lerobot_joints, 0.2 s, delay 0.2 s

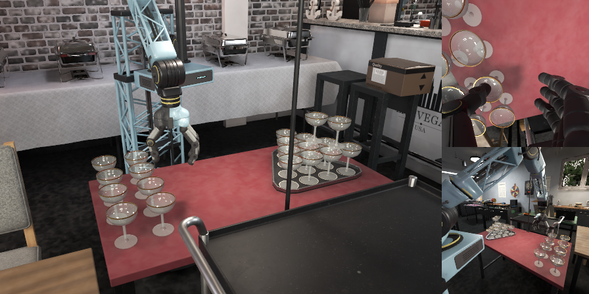R joints 49 47 26 92 -25 47 -65, 685 -377 187, 0 1 -100, 61 79 1, 102, tips 0 -62 176, 30 54 178, 0 62 178, -30 54 178. Torso joints 550. Base. Camera 1633 -997 689, -70 61 -39, 66 75 -1
{"j1.pos": 48.6, "j2.pos": 47.3, "j3.pos": 25.6, "j4.pos": 91.7, "j5.pos": -25.2, "j6.pos": 47.2, "j7.pos": -65.1, "grip.pos": 67, "thumb_x.pos": 0.0, "thumb_y.pos": -62.4, "thumb_z.pos": 175.9, "index_x.pos": 30.3, "index_y.pos": 54.2, "index_z.pos": 178.5, "middle_x.pos": 0.0, "middle_y.pos": 62.4, "middle_z.pos": 177.9, "ring_x.pos": -30.3, "ring_y.pos": 54.3, "ring_z.pos": 178.1, "t1.pos": 550.1, "forward.pos": 0.0, "left.pos": 0.0, "turn_left.pos": 0.0}

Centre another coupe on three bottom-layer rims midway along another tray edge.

{"j1.pos": 51.6, "j2.pos": 50.6, "j3.pos": 23.2, "j4.pos": 86.7, "j5.pos": -24.5, "j6.pos": 47.9, "j7.pos": -65.0, "grip.pos": 67, "thumb_x.pos": 0.0, "thumb_y.pos": -62.1, "thumb_z.pos": 175.8, "index_x.pos": 30.3, "index_y.pos": 54.5, "index_z.pos": 178.5, "middle_x.pos": 0.0, "middle_y.pos": 62.5, "middle_z.pos": 177.8, "ring_x.pos": -30.3, "ring_y.pos": 54.4, "ring_z.pos": 178.1, "t1.pos": 550.5, "forward.pos": 0.0, "left.pos": 0.0, "turn_left.pos": 0.0}
